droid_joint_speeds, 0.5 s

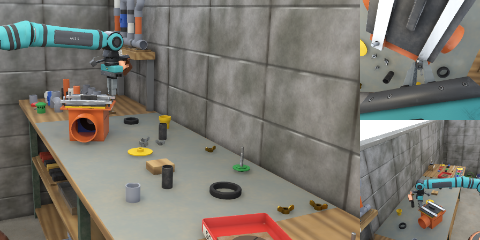R joints -36 14 81 0 84 -1, 663 437 191, 0 0 -100, -60 80 0, 17. Camera 780 -1530 547, 9 97 -24, 100 -9 2

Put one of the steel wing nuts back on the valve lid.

[0.00, 0.00, 0.00, 0.00, 0.00, 1.06, 0.58]
